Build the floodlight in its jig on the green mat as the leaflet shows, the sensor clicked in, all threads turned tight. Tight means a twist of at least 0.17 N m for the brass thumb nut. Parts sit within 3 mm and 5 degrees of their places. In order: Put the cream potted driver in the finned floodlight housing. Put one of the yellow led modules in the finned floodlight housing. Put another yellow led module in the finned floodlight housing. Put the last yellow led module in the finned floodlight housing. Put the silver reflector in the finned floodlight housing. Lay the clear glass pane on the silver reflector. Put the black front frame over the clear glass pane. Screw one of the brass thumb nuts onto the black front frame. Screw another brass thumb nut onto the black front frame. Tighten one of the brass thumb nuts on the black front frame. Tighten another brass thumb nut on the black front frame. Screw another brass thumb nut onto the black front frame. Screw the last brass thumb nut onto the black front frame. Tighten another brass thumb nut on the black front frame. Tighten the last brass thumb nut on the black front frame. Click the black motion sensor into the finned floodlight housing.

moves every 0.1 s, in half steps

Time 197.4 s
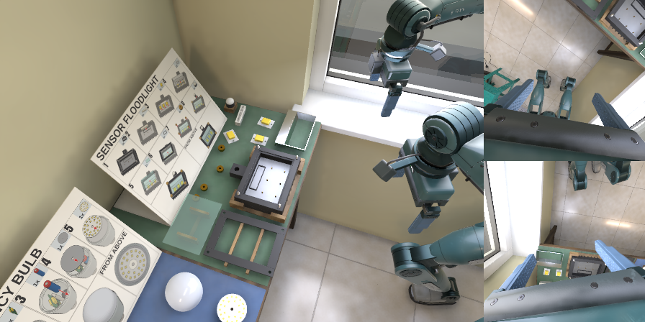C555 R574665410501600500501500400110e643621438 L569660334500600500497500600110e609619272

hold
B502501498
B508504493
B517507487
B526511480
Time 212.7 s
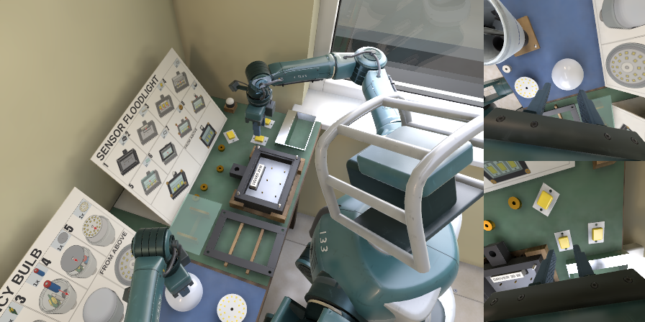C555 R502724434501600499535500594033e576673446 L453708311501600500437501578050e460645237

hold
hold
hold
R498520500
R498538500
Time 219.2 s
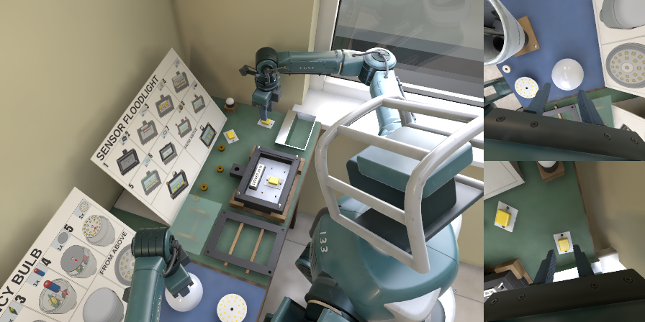C555 R508726452501600500544499590033e583674446 L453708311501600500437501578050e460645237

R498538500
R498544500
R500536498
R500520498
R500506500
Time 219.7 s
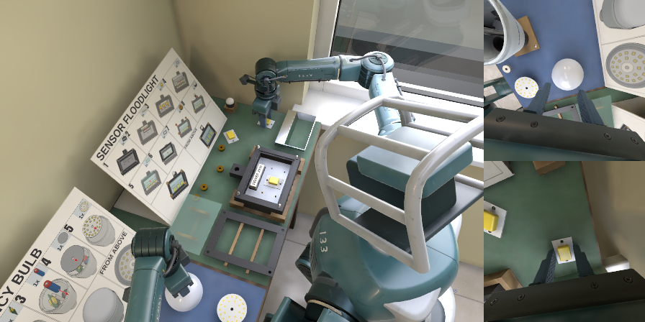C555 R508735452501600500544499590033e582677446 L453708311501600500437501578050e460645237

hold
R500500500500500500485
hold
hold
hold
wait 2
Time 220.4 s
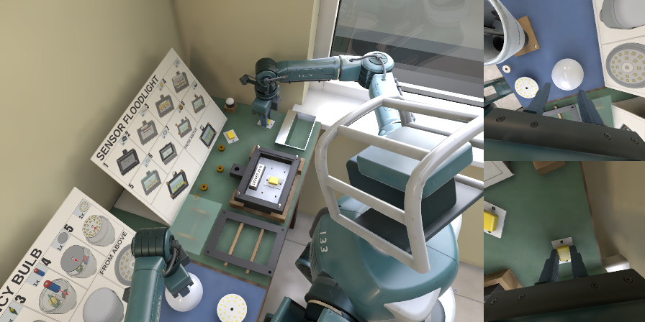C555 R508735452501600500544499590021e582677446 L453708311501600500437501578050e460645237

R501470492500498500496
R502442478e504476500
R507436443500496500500e508474499
R513448409e508480499
R517462390500494500500
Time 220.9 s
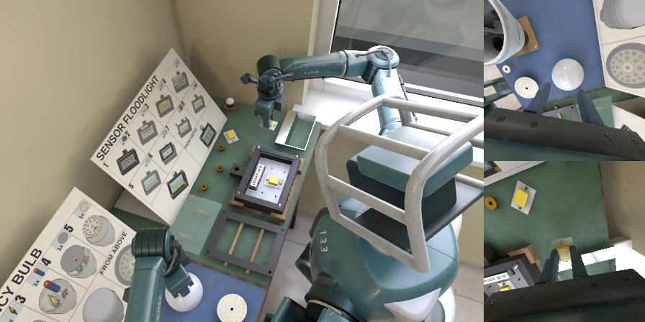C555 R510722437501600501542499591021e584672446 L453708311501600499437501578050e460645237

R516470382498494498500
R516480380498494498500
R516492380498494500500
R517506384498494500500
R514522399498494498500
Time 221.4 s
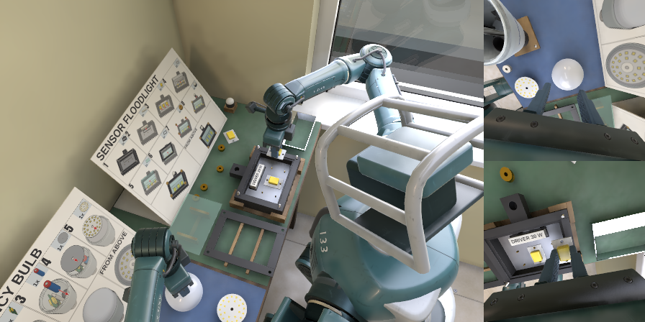C555 R514719406500600500536500593021e579671446 L453708311501600500437501578050e460645237

R509540437
R504546478e490512499
R500532498
R498512500500500502500
hold
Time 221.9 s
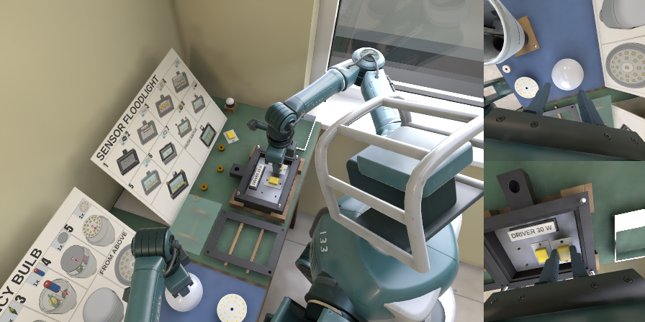C555 R515727400501600500535500594021e575673445 L453708311501600500437501578050e460645237

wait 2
R502502500
R502504500
R500508500
R500510500
R500512500
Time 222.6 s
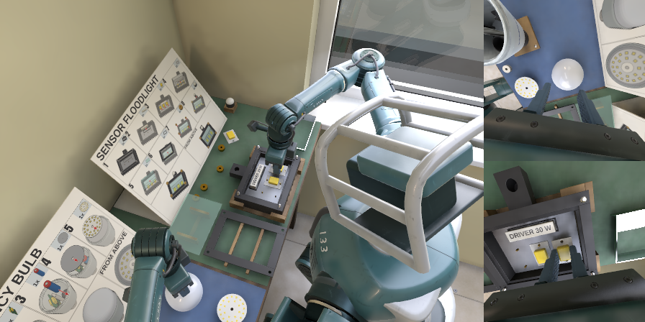C555 R515728401501600500535500594021e575674445 L453708311501600500437501578050e460645237

R500510500
R500506500
hold
hold
R500500500500498500510
R500500500500498500509
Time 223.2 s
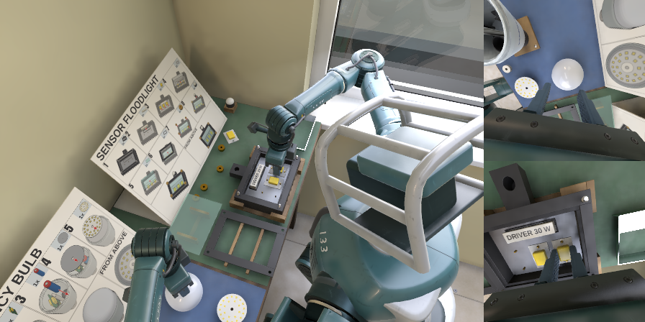C555 R515730400501600500534500594024e575674446 L453708311501600500437501578050e460645237

R500500500500500500500
hold
R500490500
R500460500
R495436506500488500500
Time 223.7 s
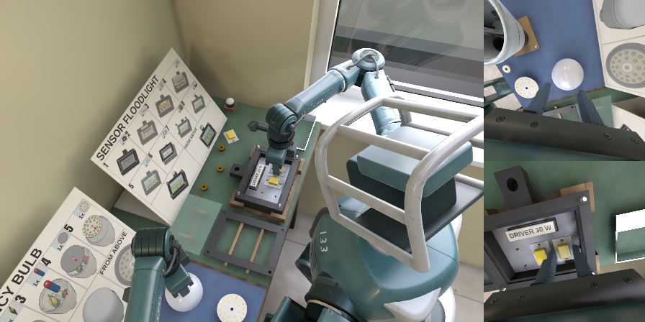C555 R515726401501600500534500594030e575673445 L453708311501600499437501578050e460645237

R474436526500448500500
R454454546500412500500
R443474559500396500500e478490496
R439490563500392500503
R437498565502392500500
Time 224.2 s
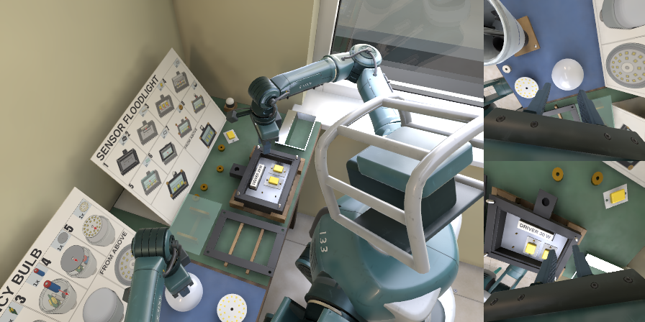C555 R503715413501600499461501592030e570669445 L453708311501600500437501578050e460645237

R437504565502390500500
R437510563500390500500
R439514563500392502500
R439520563500392502500
R441528561502392502500e455502486
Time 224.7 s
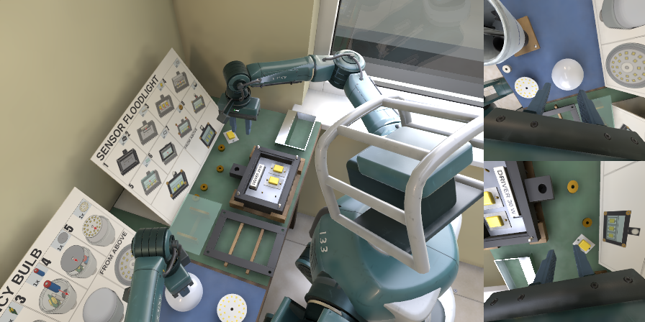C555 R486718430502600499401502516033e559672442 L453708311501600500437501578050e460645237

R452536548502406502500
R469542533502422502500
R483534517500450500500
hold
hold
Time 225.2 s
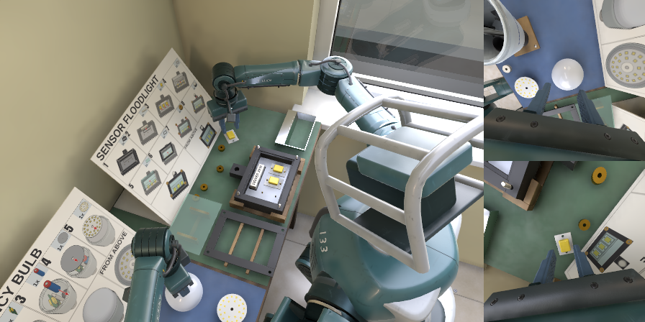C555 R479726438502600500409501459033e553674440 L453708311501600500437501578050e460645237

R500500500502500502500
hold
hold
R500514500
R498532502
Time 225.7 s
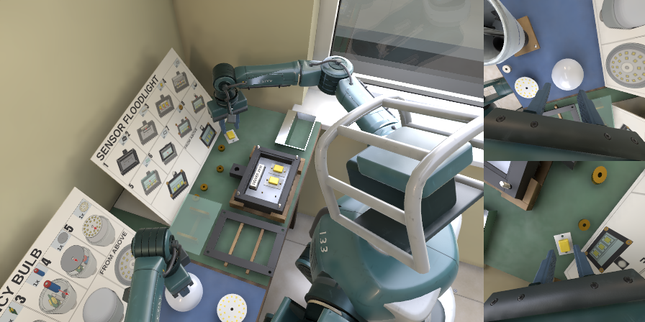C555 R479727438501600501409501459033e554675440 L453708311501600500437501578050e460645237

R498542502
R500538500
R500524500
hold
hold
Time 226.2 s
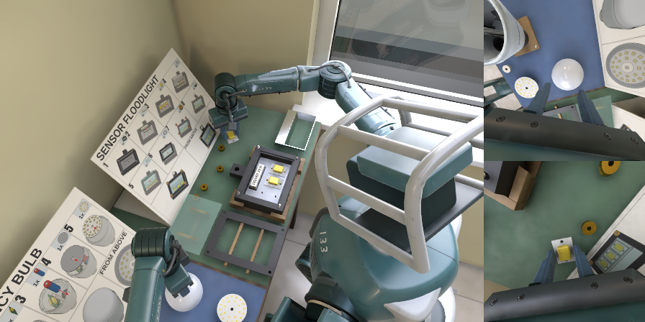C555 R479735438501600501409501459033e553678440 L453708311501600500437501578050e460645237

R500500500500500500485
hold
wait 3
R500500500500500500496
hold
hold
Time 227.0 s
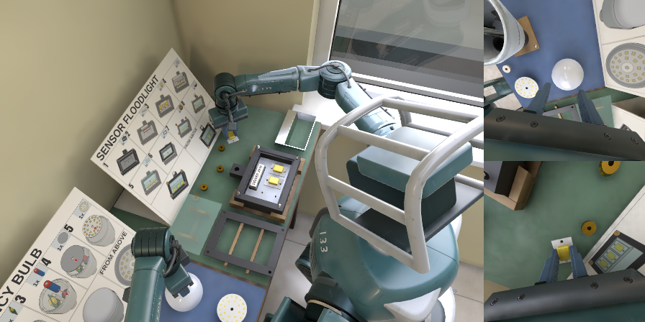C555 R479735438501600501409501459021e553678440 L453708311501600500437501578050e460645237

R503468494500496500500
R509438483500488500500
R522428452500476500500
R538438421500466500500
R548454402500462500500
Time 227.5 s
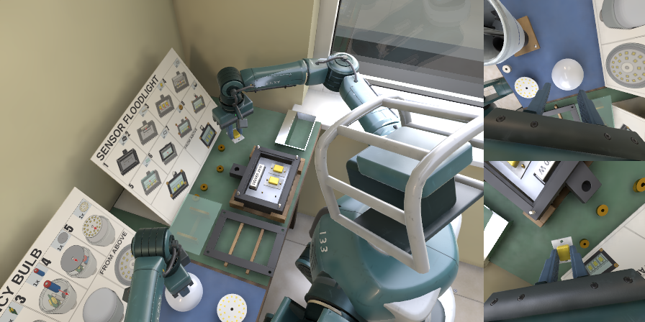C555 R484720426500600501419501442021e557673441 L453708311501600500437501578050e460645237

R553468393498460498500
R555478389498460498500
R555486387500460498500
R555496387500462498500
R555504389498462498500e481496493
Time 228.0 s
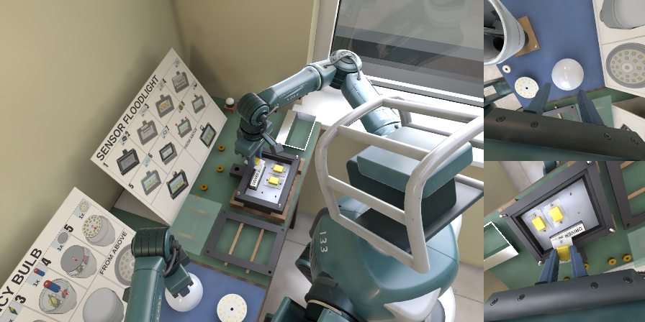C555 R499716396501600501445501416021e558671442 L453708311501600500437501578050e460645237

R551520393498460500500e473502490
R546536404498464500500e467508487
R529550441498476498500
R510552479
R502534496
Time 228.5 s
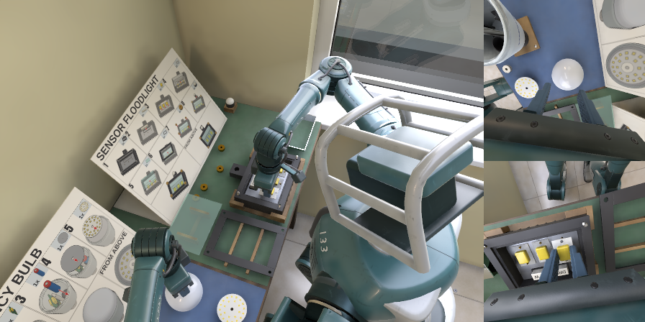C555 R507726380501600500465500406021e553674439 L453708311501600499437501578050e460645237

hold
hold
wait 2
R500502500
R500506500
R500510500
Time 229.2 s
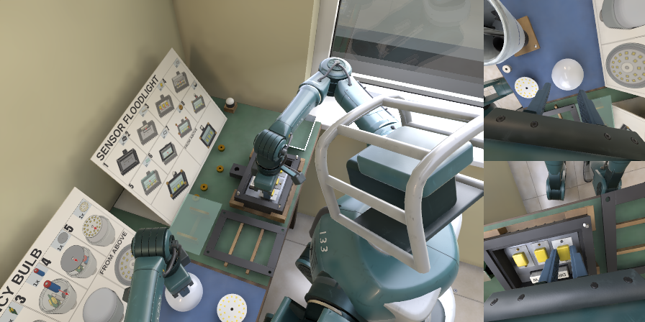C555 R507727380501600500465500406021e553675440 L453708311501600500437501578050e460645237

R500510500
R500510500502500502500
R500510500
R500506500
R500502500
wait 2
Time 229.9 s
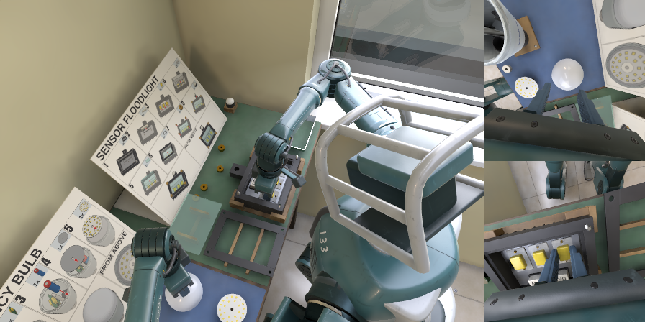C555 R507730380500600501465501406021e553676440 L453708311501600500437501578050e460645237

R500502500500500500510
R500502500500500500509
hold
hold
R500492500
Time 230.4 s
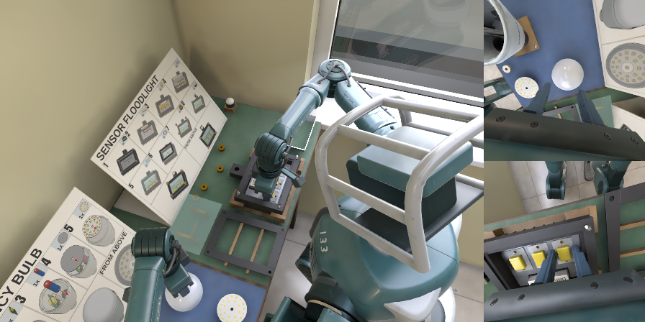C555 R507730380500600501465501406030e553676439 L453708311501600500437501578050e460645237

R500460502500502500500
R507434513500514500500
R527440556500544500500
R546460597500574500500
R556478618498586500500
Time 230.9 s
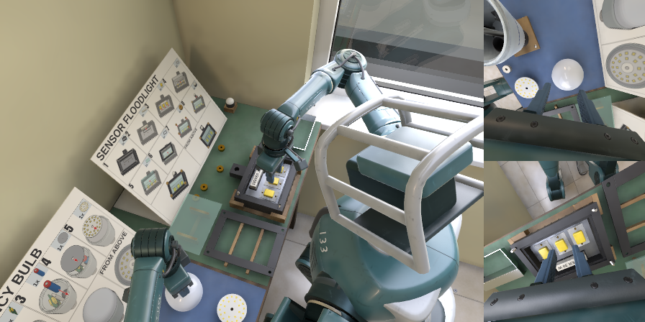C555 R512718391500600501438500422030e565671444 L453708311501600500437501578050e460645237

R556492620498588498500
R558504622500588498500e633504505
R558510620500588498500
R556516620500588500500
R553524614502584500500
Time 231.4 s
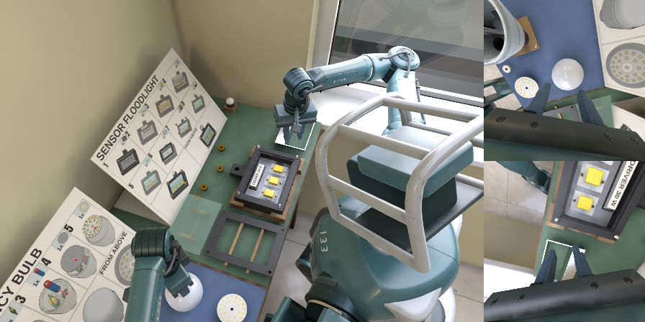C555 R528718424501600499400500493030e600673444 L453708311501600500437501578050e460645237

R544538593502574500500
R531546566500558498500
R515530535500532498500
R505510512502510500500
R500500500
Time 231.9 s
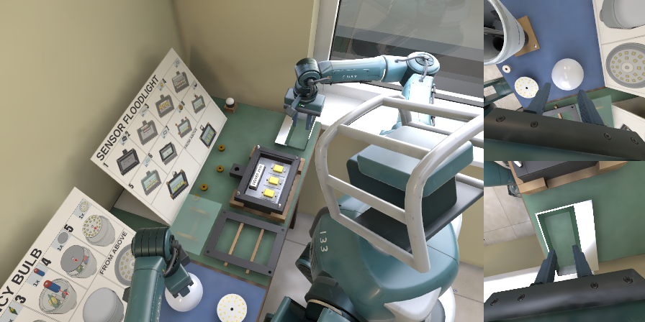C555 R535726439501600499407501536030e610675441 L453708311501600500437501578050e460645237

hold
R498502498
R498516498
R500532500500500500503
R500536500
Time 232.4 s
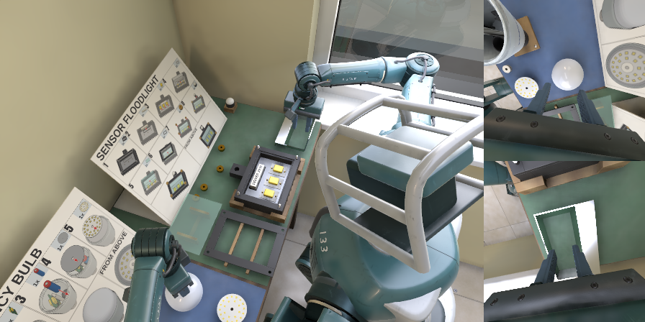C555 R535730439501600500407501536033e610676441 L453708311501600500437501578050e460645237

R500528500
R500516500
R500504500500500500511
hold
R500500500
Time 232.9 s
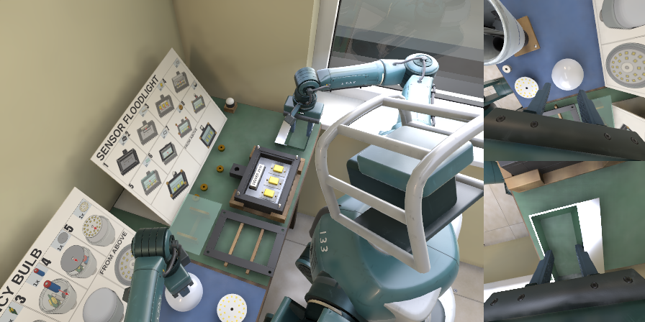C555 R535734439501600500407501536041e610676441 L453708311501600500437501578050e460645237

hold
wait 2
R500472500
R498442498
R493420485
R483418467
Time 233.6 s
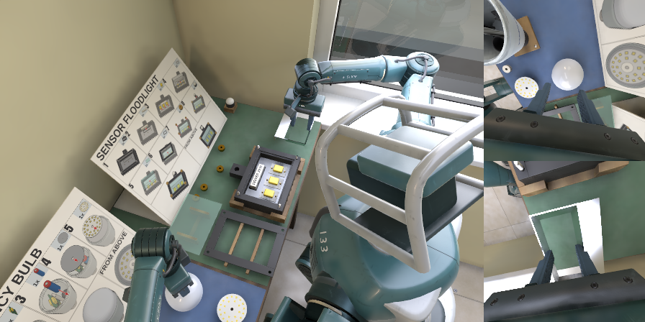C555 R535723438501600500407501536041e609675442 L453708311501600500437501578050e460645237

R469436438e453480512
R455462411
R450480400500498500500
R448490398
R447496396
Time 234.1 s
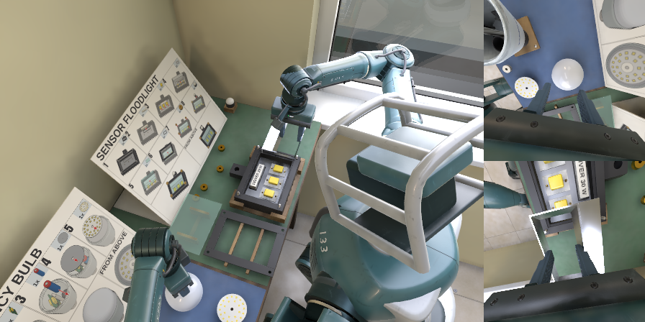C555 R523713415501600500406501535041e590671446 L453708311501600499437501578050e460645237

R447502396e394486499
R450512398e391486489
R454520409e402490484
R471534442e435508485
R488542477e476522496
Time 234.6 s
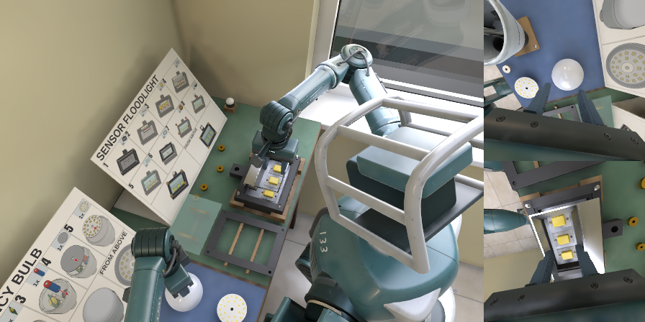C555 R511717391501600501406501535041e564669443 L452708311501600500437501578050e460645237

R498530496e498512500
Re504504502
R500500500
hold
hold
R500500502
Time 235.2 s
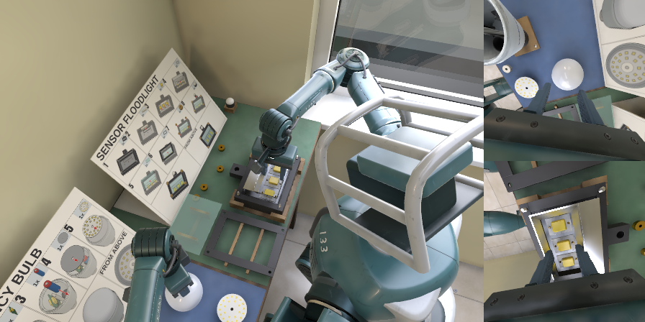C555 R511721390501600500406501535041e563671443 L453708311501600500437501578050e460645237

R500502502
R502506502502500500500
R502508500
R500510500
R500512500
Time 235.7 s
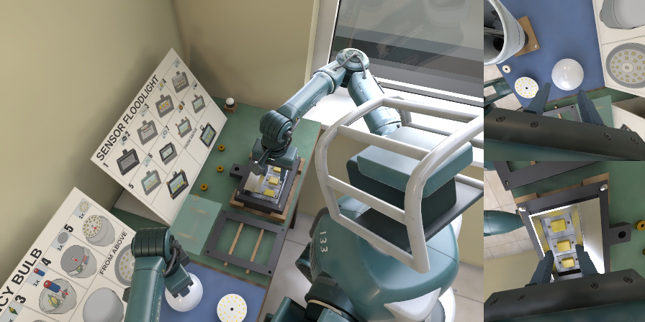C555 R511722390501600501406500535041e563671443 L453708311501600500437501578050e460645237

R500512500
R500512500
R500510500
R500510500
R500512500
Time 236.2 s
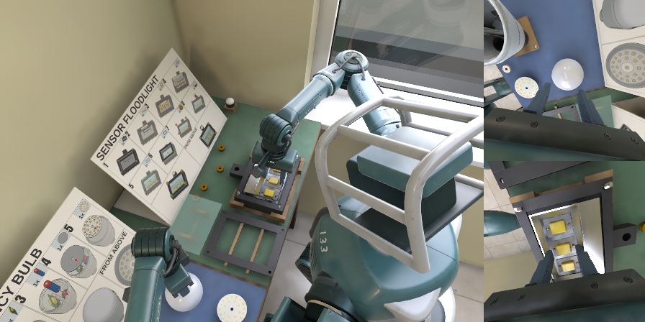C555 R511726390501600501406500535041e563673443 L453708311501600500437501578050e460645237

R500512500
R500510500
R500510500
R500510500
hold
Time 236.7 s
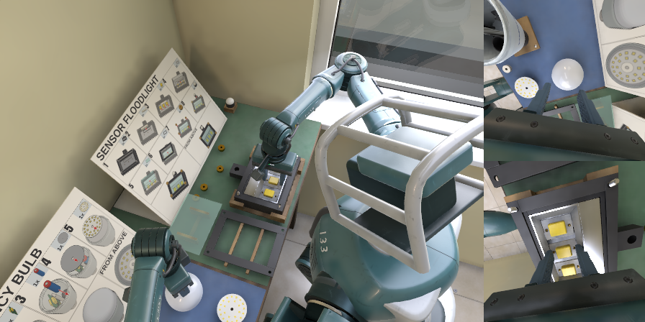C555 R511729390501600501406500535041e563674443 L453708311501600500437501578050e460645237

R500502500
hold
hold
R500502500500500500490
hold
R500502500500500500497
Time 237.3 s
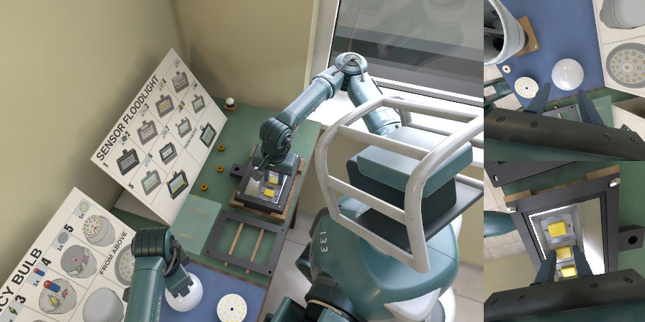C555 R511729390501600500406501535032e564675443 L453708311501600500437501578050e460645237

hold
R500490500 L501496508500498500513
R500464502 L501486534500490500500
R499436510 L501482564500480502530
R496412526 L503494590500472502500
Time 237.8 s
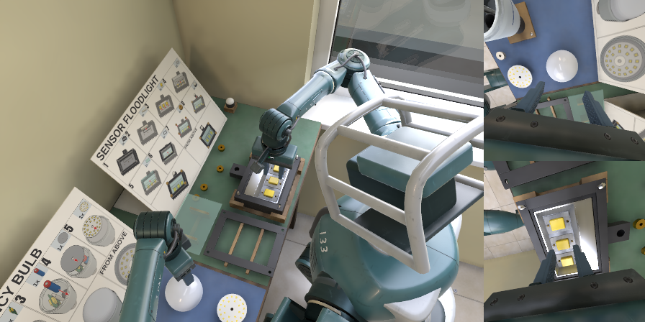C555 R511719392501600501406501535033e564671443 L453706321500600499429500571076e458641244

R496402545 L505510606500468500533
R493408565 L505522612500468500500e488476619
R492420579 L503532610500468500520e494488617
R491430589e534472501 L502544604502468500500e495504611
R490440595e534464499 L504556592502468500500
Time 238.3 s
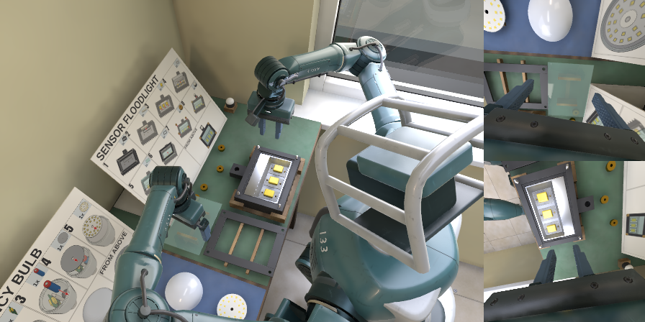C555 R508697412501600500406501535033e572663444 L454714350500600499411501547110e455637275

R490450601e532464497 L504564568502472500500
R490464601500500500500e522472496 L501560540502478500500
R491484589 L497536516500488502500
R493500567 L498510504500496502500
R497506534
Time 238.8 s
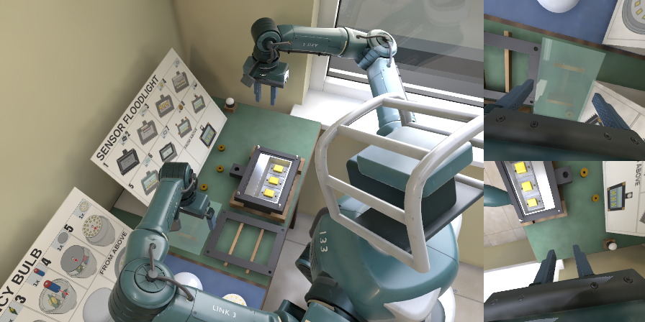C555 R507691434501600499406501535033e577658444 L454724357500600499406500534110e454642288

hold
hold
hold
L500510500
R500500500 L500518500
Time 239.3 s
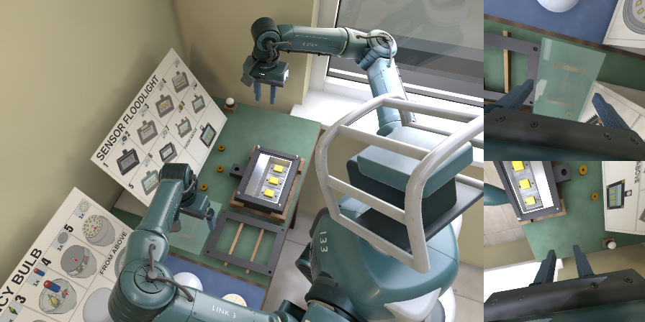C555 R506691435501600500406501535033e577658444 L454725357500600499406500534110e454642288

L500520500
L500516500
L500510500
hold
hold
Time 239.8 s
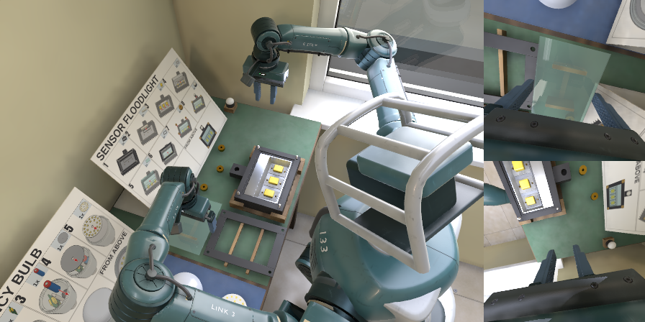C555 R506691435501600500406501535033e577658444 L454728357500600499406500534110e454643289

L500500500502500498494
hold
L500500500500500500500
hold
L500500500500500500495
hold
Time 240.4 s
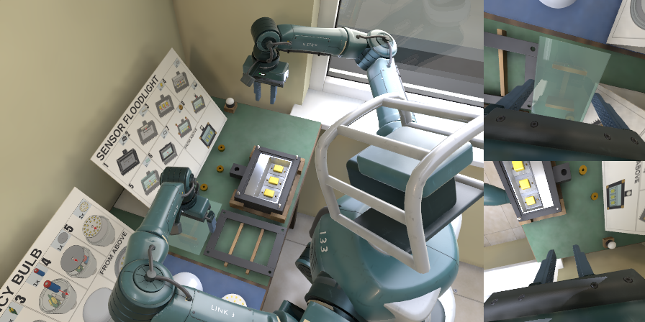C555 R506691435501600500406501535033e577658444 L454728357500600500406500534108e454644288

hold
L500464500
L508430505
L540420527
L578432550
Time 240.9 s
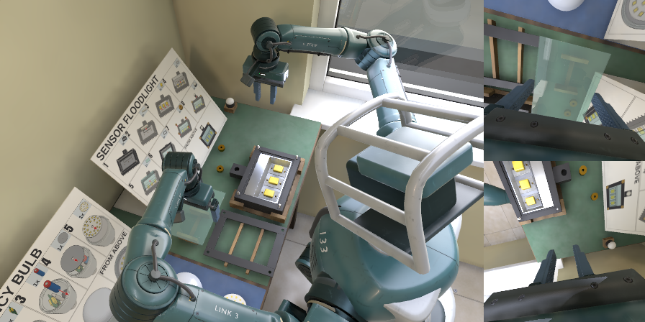C555 R506691435501600500406501535033e577658444 L460715361500600500406501534108e456639288

L600450566e541466565
L608464569e548472576
L610478569e551482578
L612484571e555490580
L612492573e561498581
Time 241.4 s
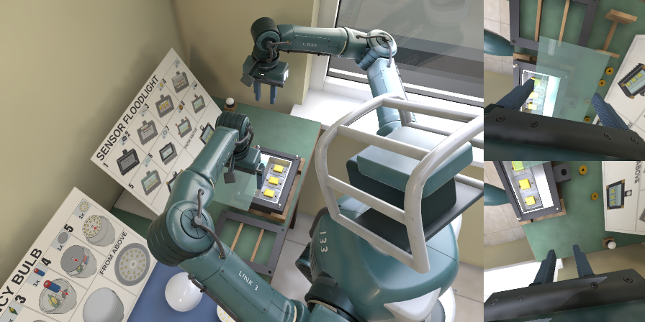C555 R506691435501600500406501535033e577658444 L489707380500600499406500534108e469632308

L608504569e563506581
L587534555
L561560539
L530568520
L509556507
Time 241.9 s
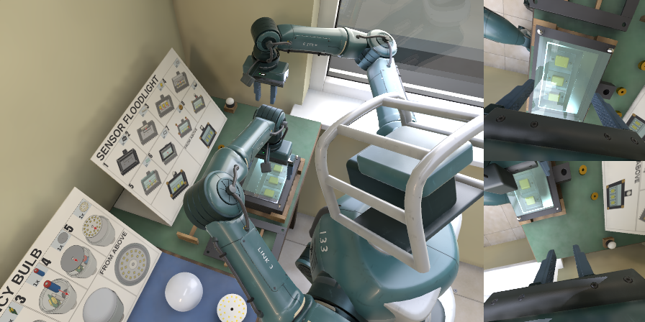C555 R506691435501600500406501535033e577658444 L507719392500600500406500534108e481638326

L500532500
hold
hold
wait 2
L498502500
L498504500
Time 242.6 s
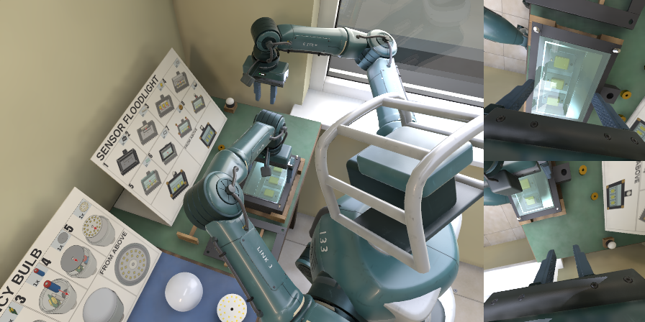C555 R506691435501600500406501535033e577658444 L507722392500600500406500534108e480640327

L500508500
L500510500
L500508498
hold
hold
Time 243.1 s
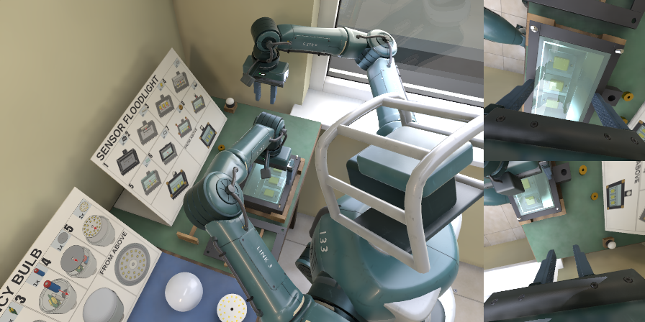C555 R506691435501600500406501535033e577658444 L507724391500600500406500534108e480641327

L500502500500500500510
hold
hold
hold
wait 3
L495476488500514500494
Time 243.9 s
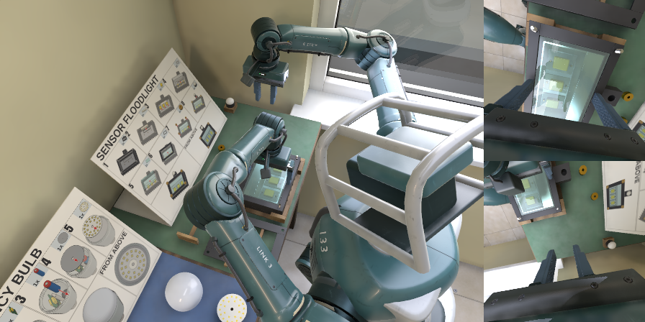C555 R506691435501600500406501535033e577658444 L507724391500600500406500534110e480641327

L490454471500534500476
L475456436500564500500
L460474403500592500468e435480415
L453492385500604500500
L452504383498606500481
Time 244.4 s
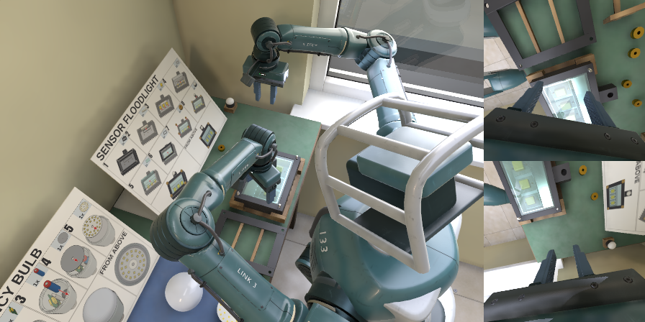C555 R506691435501600500406501535033e577658444 L499716372500600500446500584072e467636309

L454518383498606500500
L457530389498602500500e442530398
L465544413498588500500e460532425
L477552442498570500500
L490536471498540500500
